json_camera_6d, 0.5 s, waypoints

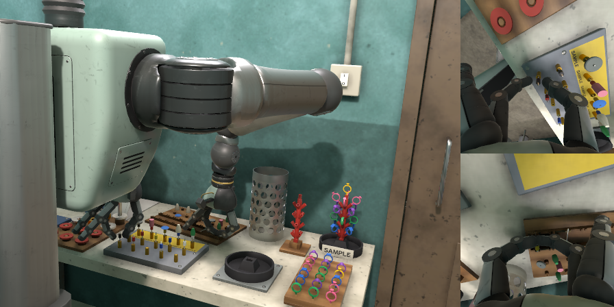R -35 225 1202, -10 96 25, -84 -21 50, 0, tips 0 -8 128, 23 93 137, 0 4 130, -23 97 134. L -275 196 1088, -13 98 16, 79 0 62, 15, tips 0 17 145, 23 -101 131, 0 -16 146, -23 -102 130. Base. Camera 500, 5 -97 -22
{"right": {"position": [-0.035, 0.225, 1.202], "rotation": [-0.535, 0.162, -0.829, -0.839, -0.214, 0.500], "gripper": 0.000, "thumb": [0.000, -0.008, 0.128], "index": [0.023, 0.093, 0.137], "middle": [0.000, 0.004, 0.130], "ring": [-0.023, 0.097, 0.134]}, "left": {"position": [-0.275, 0.196, 1.088], "rotation": [-0.604, -0.207, 0.769, 0.786, 0.000, 0.618], "gripper": 0.015, "thumb": [0.000, 0.017, 0.145], "index": [0.023, -0.101, 0.131], "middle": [0.000, -0.016, 0.146], "ring": [-0.023, -0.102, 0.130]}, "base": [0.000, 0.000, 0.000]}

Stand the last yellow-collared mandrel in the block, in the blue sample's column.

{"right": {"position": [-0.011, 0.205, 1.185], "rotation": [-0.393, 0.250, -0.885, -0.917, -0.182, 0.356], "gripper": 0.000, "thumb": [0.000, -0.006, 0.127], "index": [0.023, 0.094, 0.136], "middle": [0.000, 0.000, 0.127], "ring": [-0.023, 0.095, 0.135]}, "left": {"position": [-0.246, 0.159, 1.083], "rotation": [-0.484, -0.224, 0.846, 0.874, -0.076, 0.480], "gripper": 0.015, "thumb": [0.000, 0.017, 0.145], "index": [0.023, -0.102, 0.129], "middle": [0.000, -0.016, 0.146], "ring": [-0.023, -0.101, 0.130]}, "base": [0.000, 0.000, 0.000]}
